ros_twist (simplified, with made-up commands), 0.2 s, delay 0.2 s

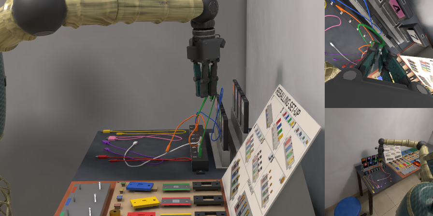R 764 -460 210, 4 1 -100, 26 -97 0, 10. Base. Camera 284 -1889 521, 23 94 -23, 97 -24 -3

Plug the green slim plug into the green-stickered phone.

twist: {linear: {x: 0.021, y: 0.041, z: -0.008}, angular: {x: 0.03, y: -0.37, z: -0.65}}
gripper: {position: 0.000}
cmd_vel: {linear: {x: 0.000, y: 0.000}, angular: {z: 0.00}}
